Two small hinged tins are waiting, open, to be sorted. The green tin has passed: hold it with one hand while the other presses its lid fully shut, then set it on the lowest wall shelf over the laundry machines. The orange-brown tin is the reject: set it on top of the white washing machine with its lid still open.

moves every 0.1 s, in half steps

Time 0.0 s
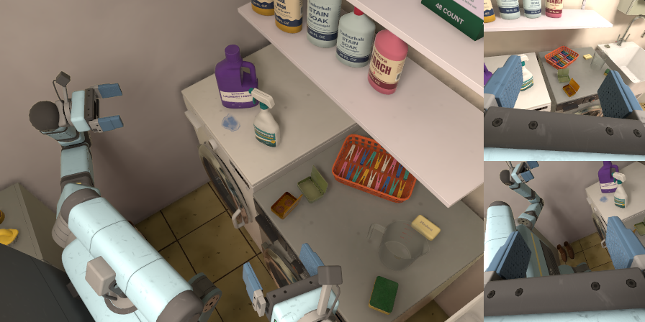C557 R498657301459519589590524536094e564731227 L405678412598508518518505402094e328758448

R500500500500500500488
R502506505 L506504500499500502500
R506518513499500497500 L516512502497500503500
R510538528497498497500 L536524508493502508500
R516558545495498496500 L556540512488504513500
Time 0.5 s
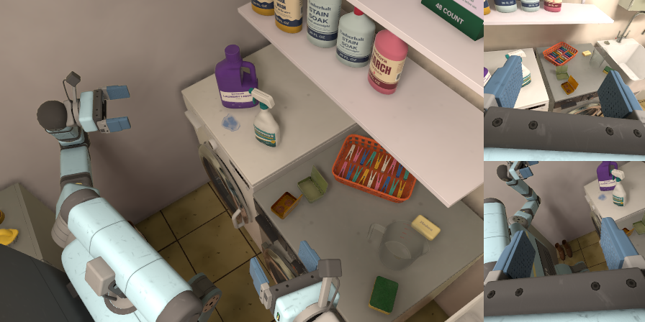C557 R500663306459521589590523536082e564734228 L411682413598513517517502401094e327758448

R523572556494498493500 L572552514485504516500
R523580561492498493500 L579560512484504517500
R522584563492496493500 L579564512484502517500
R522584563493496491500 L579564512483502517500e512480509
R524584564493498491500 L583564514482504519500e536492519
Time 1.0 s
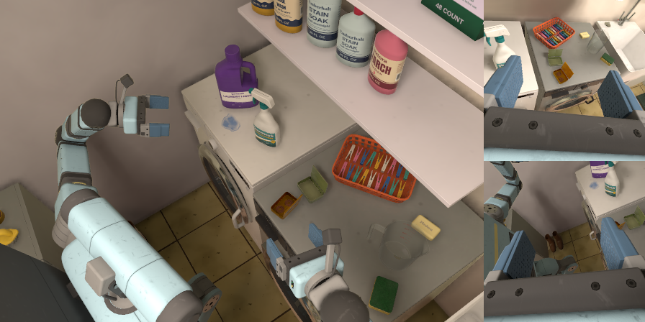C557 R506686323458530586591519538082e563748231 L433699417594531510514489402094e326753449

R525584566492498493500 L585562515482504519500e564508523
R525584566492498493500 L583562514482504519500
R524584564495498491500 L582562511484504517500
R524582564495498491500 L582562511484504517500
R524584564492498493500 L584560512482504519500
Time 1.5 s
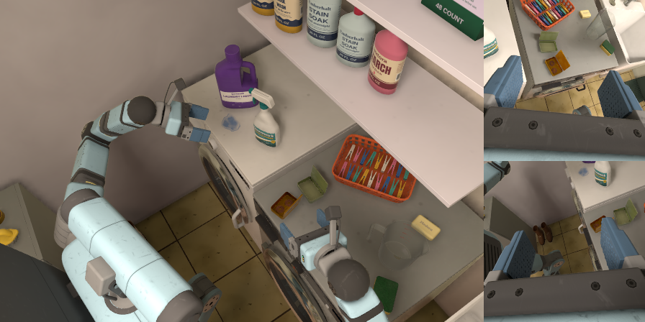C557 R512707339458538583591515539082e560760236 L454714420588547501514476404094e346759453

R524584564492498493500 L583560514482504519500
R524584564492498493500 L581562513484504519500
R523582561493498491500 L581560513484504517500
R523582561493498491500 L582560511483504517500
R524582564492498493500 L582560511482502519500
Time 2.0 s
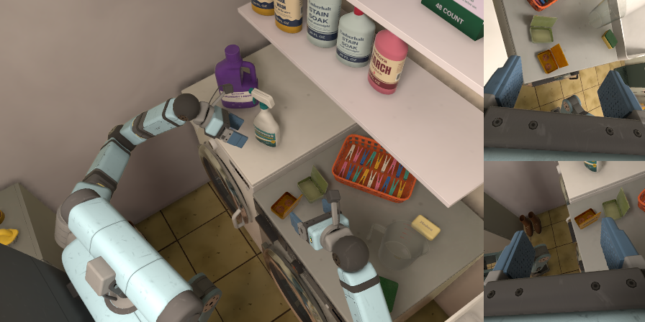C557 R519733359460548578591510541082e558769243 L479733424577562487516462409094e366766453

R524584564492498493500 L581560513484502519500
R524584564495498491500 L581560513484504517500
R524582564495498491500 L581560513484504517500
R524582564492498493500 L581560513482504519500
R524582564492498493500 L581560513482504519500
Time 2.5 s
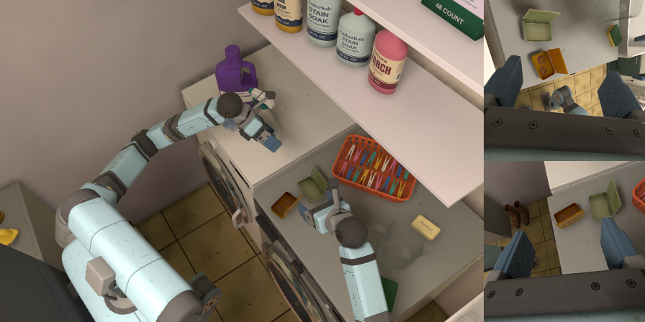C557 R526756377461556574590506543082e554776253 L501750427564572473520450416094e386771450

R524582564493498491500 L582558511484502517500
R524582564493498491500 L582556511484502517500
R525582562494498493500 L581558513483504517500
R526582564494498493500 L581558513483504517500
R525578562493498491500 L577556512484502517500
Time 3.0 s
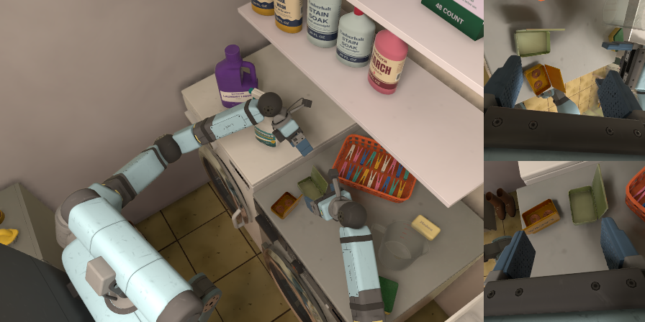C557 R532780395464563568589503545082e550781266 L524767430550576459527441424094e406771443

R523572556495498491500 L571550511485502516500
R519556544496498494500 L555538509489502511500
R512536529497500497500 L536524506493502508500
R507516516 L520510504
R502504505
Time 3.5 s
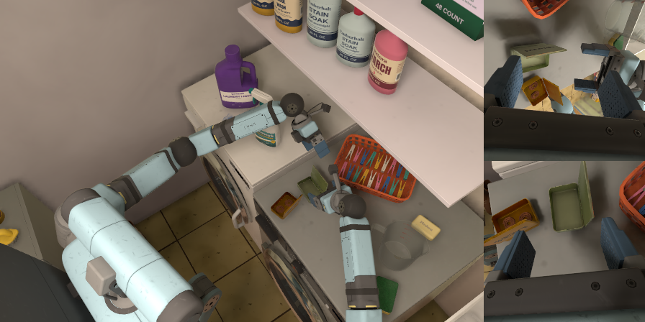C557 R536791403465567566589501546082e547782275 L535775432543577452531438428094e421768437

hold
hold
R500502500 L500502500500500500460
R499510502498500499500 L504508500503498499460
R500522504496498499500 L508518501504496495460
R499542508495498496500 L516534502507494492460
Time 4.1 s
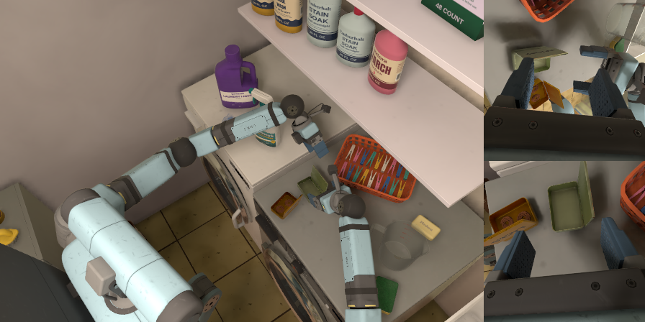C557 R536794404465568565589500546082e546783276 L536776432545577455531439427057e420769436

R497558512493498495500 L521550502513494490460
R493560517493498497500 L522556500513494488460e495532485
R492552520494500498500 L518556499513494490460
R487544521 L512550496509494495469
R488536519 L506542496503496497500
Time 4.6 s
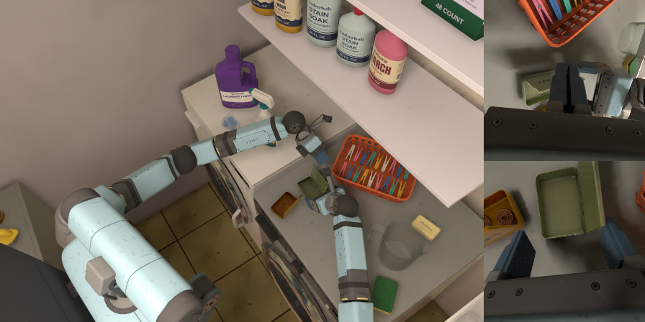C557 R534808409467572561588500547082e542786281 L541791432554577465530444423000e419776433

R491528518 L501534496
R492520514 L499524497
R495510507 L501512498
Re495506502
hold
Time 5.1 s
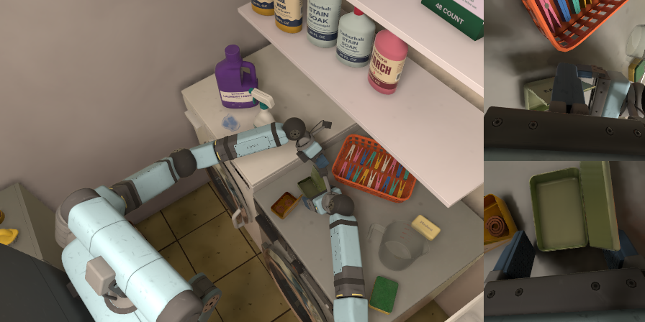C557 R532813412467572561588500547082e540787284 L541796431554577466530444423000e418778432

hold
hold
hold
R500500500500500500475 L493496497
L482496491
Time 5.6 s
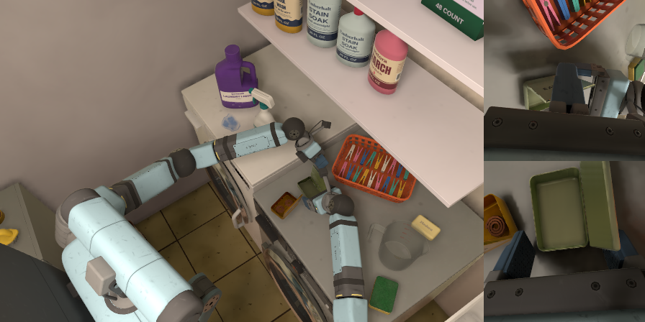C557 R532813412467572561588500547082e540788284 L540796431554577466530444423000e418778432

L470500484
L460506477
L456516476
L460524477
L468532483
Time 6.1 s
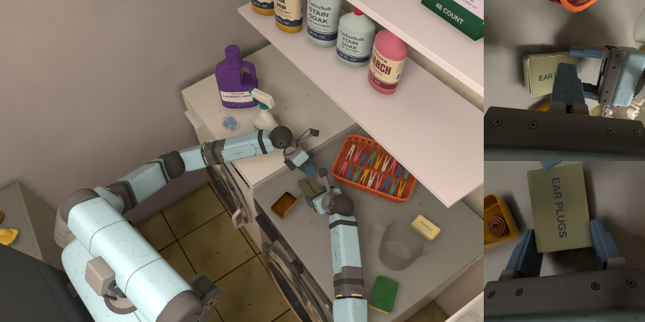C557 R532813412467572561588500547060e540788284 L529799425555577466530444423000e407784435

L475534488
L482530491
L490526494
L494524498
L496526499
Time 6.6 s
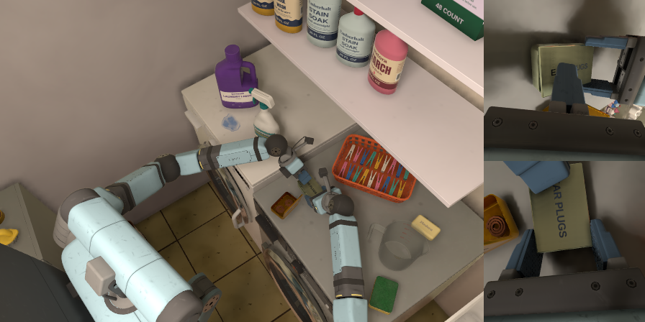C557 R532813412467572561588500547060e540788284 L526807423555577466530444423000e402788434

L498526499
L500530500
R502500501 L500532500
L502534501
L502534501
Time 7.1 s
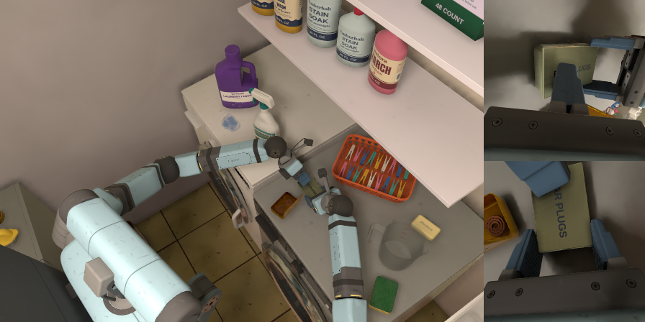C557 R532813411468572562588499547060e540788284 L525809423555576466530443423000e401789433

hold
hold
R502500501499500502490 L499520504504502501524
L493504508506504502500
L485478516506508502500e493490512
R505498498 L474456526510512502500e488480519
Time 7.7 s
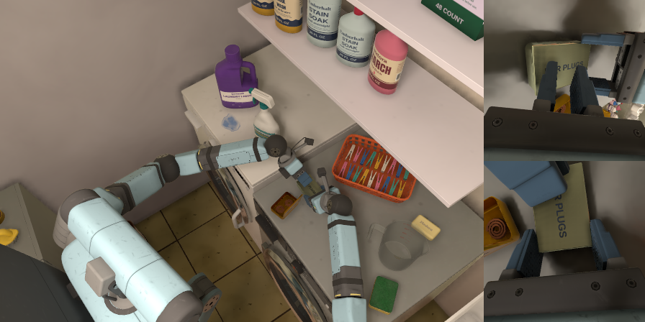C557 R532813412468572562588499547060e540788284 L524806423554577465527445421024e401788435

R507488494499500502500 L470446520513518499500
R502472494499502502500 L471442501516524498500
R504446491500506500500 L469460485515528500500
R508424490500510500500 L470480477515530500500
R514410486500516500500 L472492474518530499500
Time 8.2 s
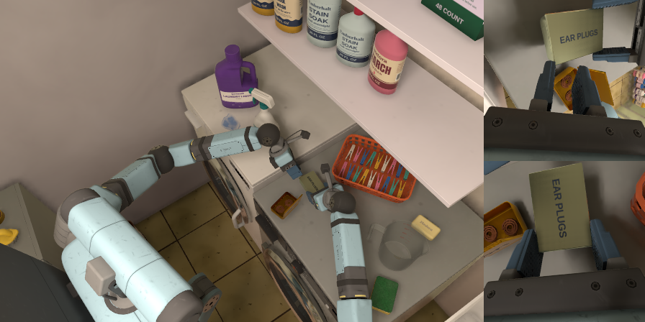C557 R534802410470572563590500543060e543784282 L516795423547581464507456410024e397782440

R514402482500520500500 L474498468518532499500
R517402479500524500500 L475502466515532500500
R522402478500528500500 L474504468515530500500
R524402477500530500500e523466492 L474504468518530499500
R522402477500530500500 L474502468518530499500
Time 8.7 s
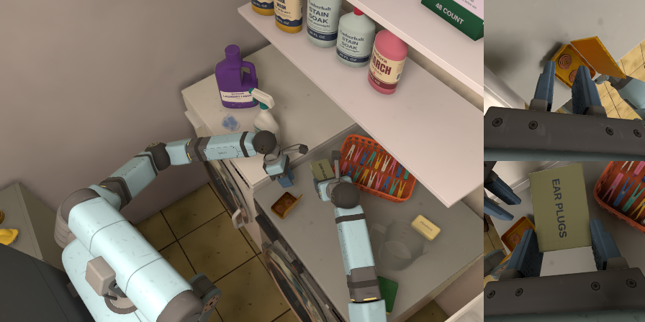C557 R539774404486572568598500520060e551774278 L508795414537586466479472406024e395780442

R522402477500530500500 L474502468515530500500
R522400477500530500500 L474500468515532500500
R520402476500530500500 L474502468518532499500
R522404477500530500500 L473502470518530499500
R522402477500530500500 L474502468516530498500
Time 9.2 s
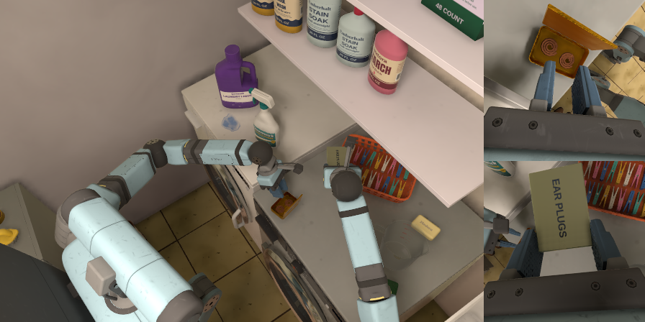C557 R545747397507572569600500490060e556761278 L501795405529591471452488413024e394778444

R522404477500530500500 L474502468515530500500
R525402476500530500500 L475502471515528500500
R529404477500530500500 L480500475513524499500
R539412488498532499500 L485502483509518499500
R554426500498532499500 L491502490504510500500
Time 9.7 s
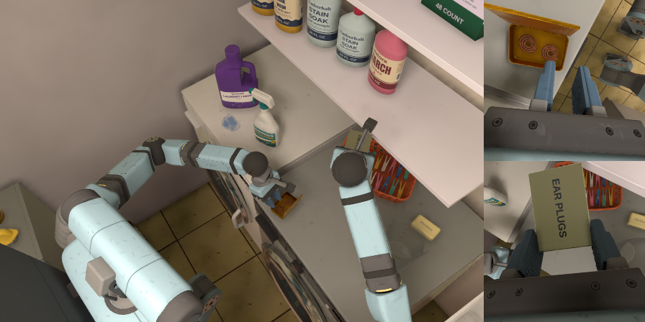C557 R553720391527572564592500461060e559744282 L495796398524594477432499427024e394776445

R566452518500526500500 L497502497502504501500
R575478532500522500500
R579498540501518498500
R575510543501514498500 L500500500
R569514543503510499500
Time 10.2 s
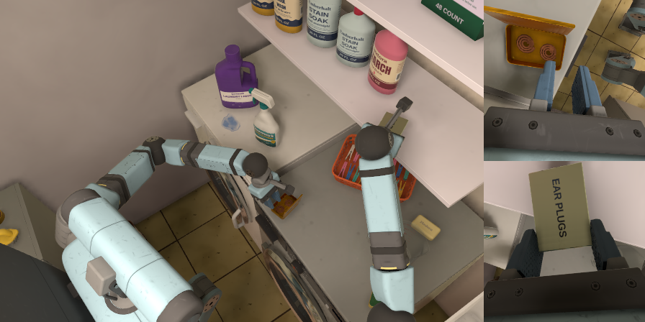C557 R571714399538572557583500444060e557735289 L495796398523595477431500428024e394776445

R563516541503510499500
R548512530500508500500e487494527
R531506519e490498520
R513504510501502498500
R504502501
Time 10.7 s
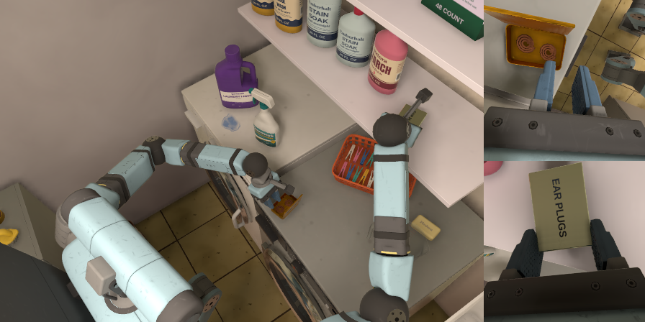C557 R585717407542572555579500438060e554733295 L494796398523595477431500428024e394776445

hold
R500500500
R499502502 L500502500
R499508502 L501512498
R500516500 L501526498
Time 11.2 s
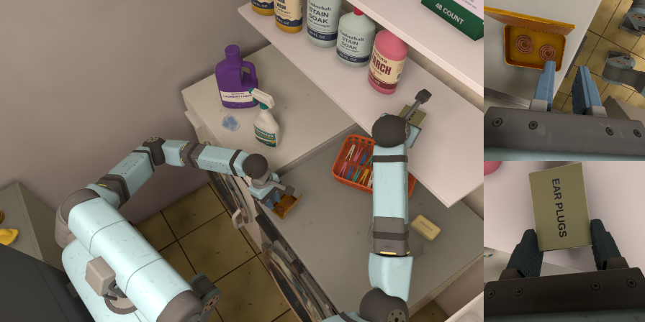C557 R585718407543572555579500438060e554734295 L495798397523595477431500428024e393776445

R500522500 L501546498
R500524500 L503558499
R500522500 L504554495
R500518500 L507544494
R501510498 L507532494
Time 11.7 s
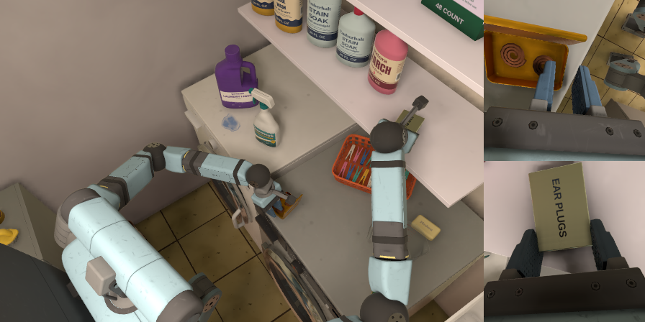C557 R585723407543572555579500438060e555737294 L496810397523595477431500428024e392782442

L504524495
L503512497
L503504499
R502506501
L500500500
R502506501499500502534 L500500500500500500476
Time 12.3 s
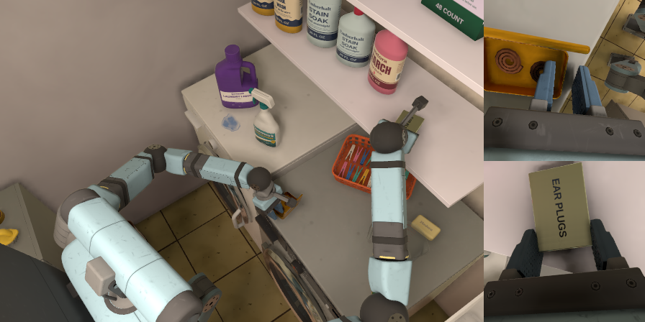C557 R585723407543572555579499439060e555737294 L496813396523595477431500428024e393783441

R502504501
R500500500
R494490493
R487482484
R478474470
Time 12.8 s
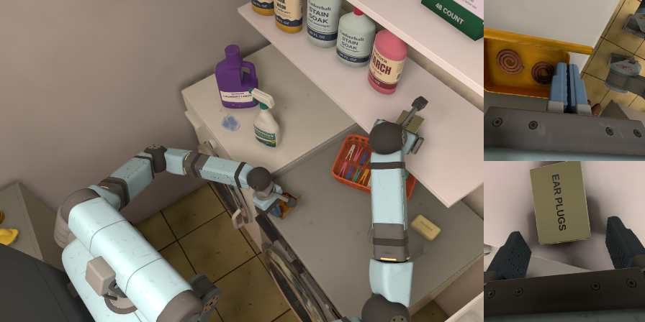C557 R583721404543572555579500438094e555737293 L496814396523595477431500428001e393783441

R469468459 L500498500
R462472450 L499488504500498500500
R456480443 L497476512500492500500
R454488438 L495468524500482500500
R450494437 L493468534500472500500
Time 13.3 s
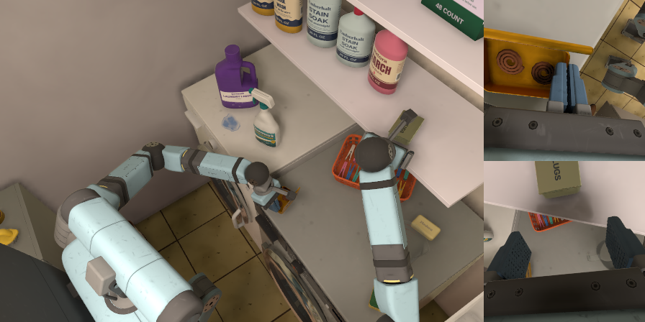C557 R572715391543572555579500438094e559738283 L496809399525595479436500423001e391781443

R452498438 L493474540500468500500
R456500443e508516469 L491484544500466500500
R468500457 L491492544500462500500
R478500474 L491496544502462501500
L491498544502464501500
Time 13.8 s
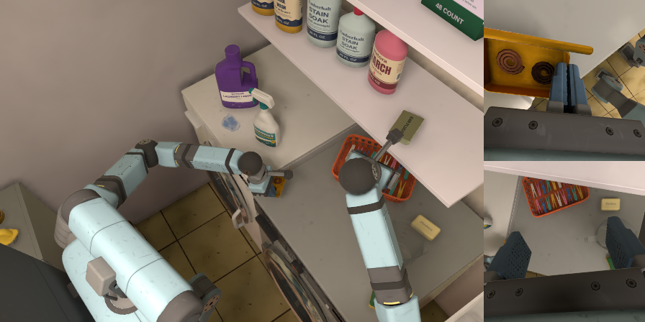C557 R562714377543572555579500438094e562741274 L493805412530595490469500405001e385780445

R499502497 L491500544501464498500
R500502500 L491500544501462498500
L489500543500462500500
L489500543500464500500
L489500543500464500500
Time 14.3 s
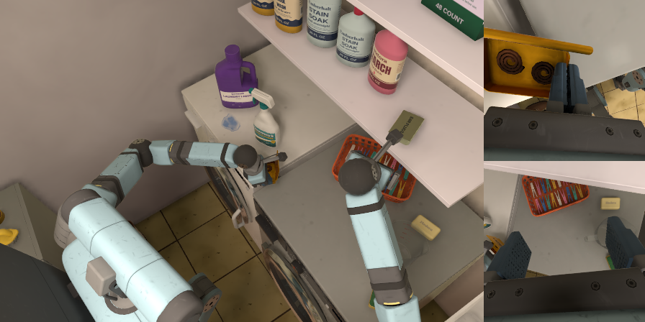C557 R562714377543572555579500439094e562741274 L490805424533595501504500400001e380780446

L489500543500464500500
L489500543502464501500
L489500543502464501500e491506496
L488502545500464500500
L488508545500466500500
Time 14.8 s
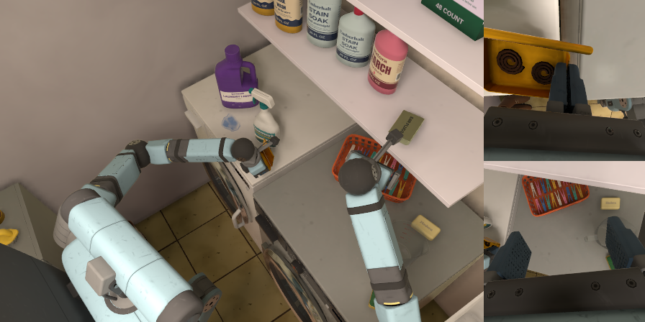C557 R562714377543572555579500439094e562741274 L487805436530595512538500408001e376781446

L489512543500470500500
L491514533502478501500
L493514523502488501500
L497510514500494500500
L499504504
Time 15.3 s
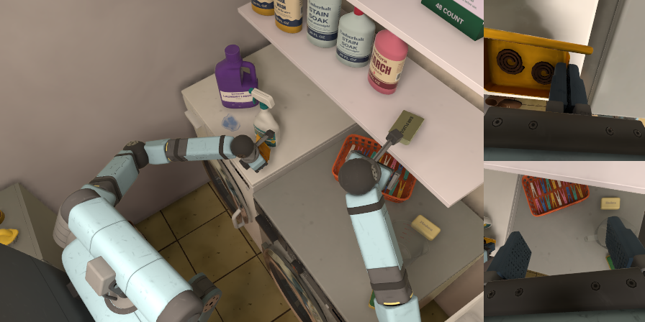C557 R562714377543572555579500439094e562741274 L485809443528595517552500414001e374781446

hold
hold
L500506500
L500512500
L501518498
L501520498
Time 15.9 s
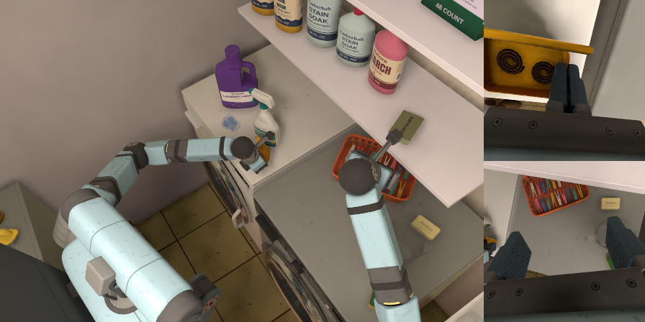C557 R562714377543572555579500439094e562741274 L485811443528595517552500414001e374782445

L500518500
L499514502
L500508500
hold
hold
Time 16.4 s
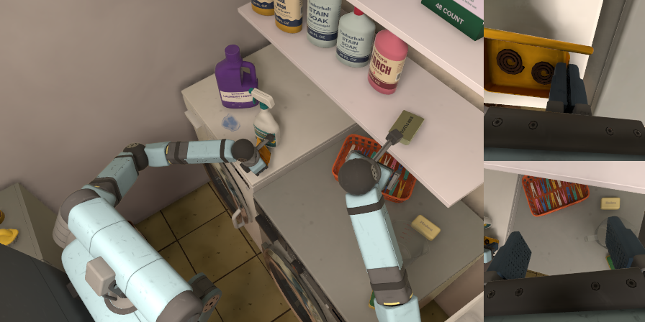C557 R562714377543572555579500439094e562741274 L485814443528595517552500414001e374783445

L500502500500500500520
L500500500
L496492499
L493480497
L490464494
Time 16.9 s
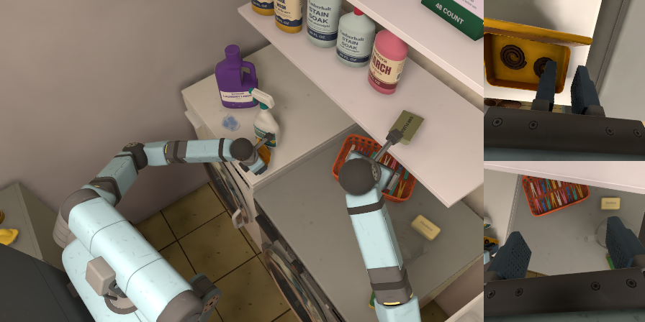C557 R562714377543572555579500439094e562741274 L484811442528595517552500414021e373783445

L487452490
L480446485
L474444483
L470442479
L468444477
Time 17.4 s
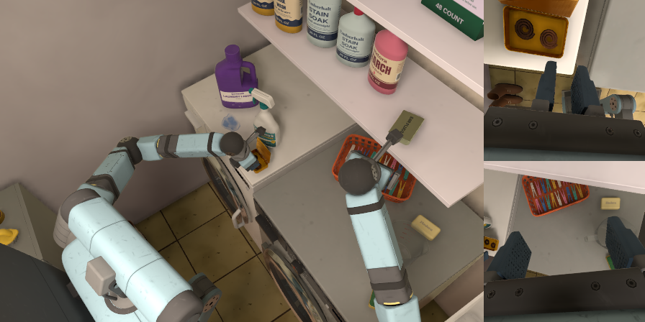C557 R562714377543572555579500439094e562741274 L477795438528594517552500414021e370778448

L480466485
L493490495
hold
L502502501
hold
hold
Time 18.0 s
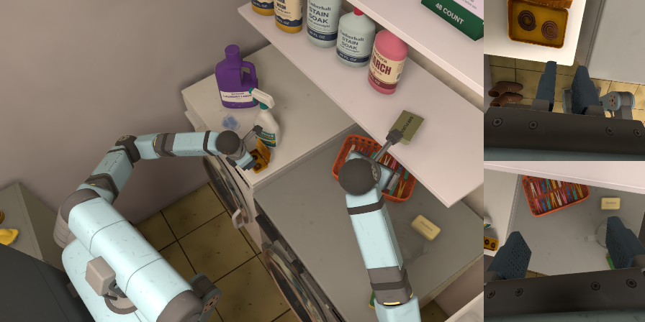C557 R562714377543572555579500439094e562741274 L476792436528595517552500414021e369776449

L487478490500500500540
L475458481500500500540
L477460482500500500540
L485476490500500500540
L495490496500500500532
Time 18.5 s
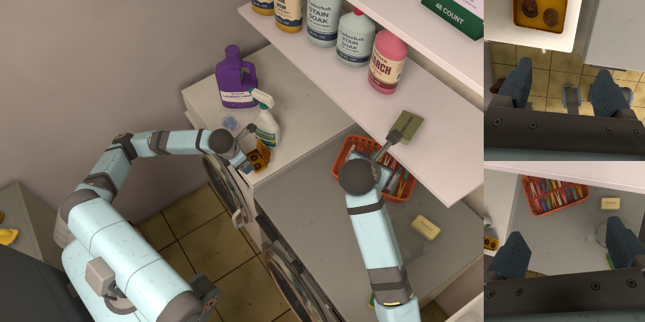C557 R562714377543572555579500439094e562741274 L471785433528594517552500414082e367774450

hold
L500500500
hold
hold
hold
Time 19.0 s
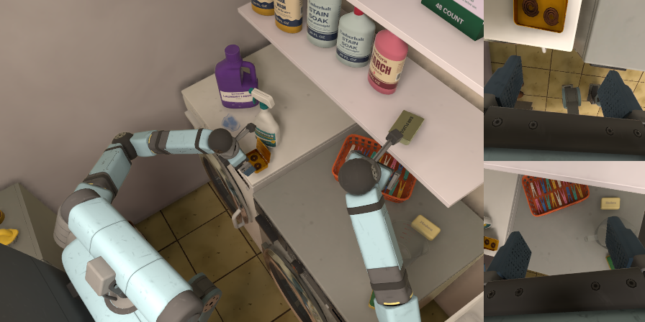C557 R562714377543572555579500439094e562741274 L471784433528594517552500414094e367774450

hold
hold
hold
hold
hold
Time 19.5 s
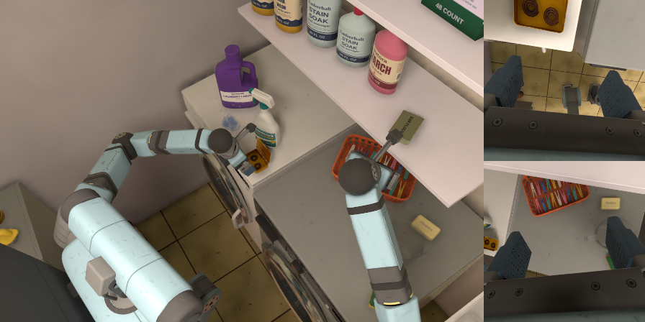C557 R562714377543572555579500439094e562741274 L471785433528595517552500414094e367774450

hold
hold
hold
hold
hold
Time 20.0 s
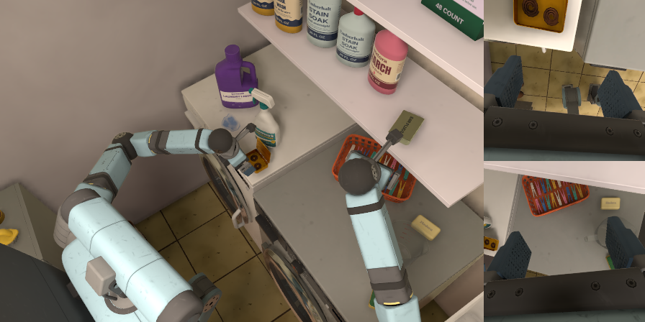C557 R562714377543572555579500439094e562741274 L471785433528595517552500414094e367774450

hold
hold
hold
hold
hold
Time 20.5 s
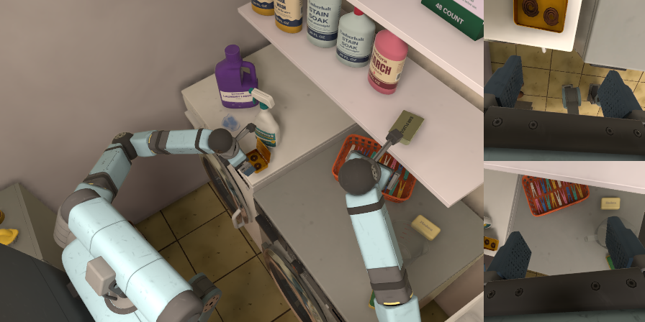C557 R562714377543572555579500439094e562741274 L471785433528595517552500414094e367774450

done
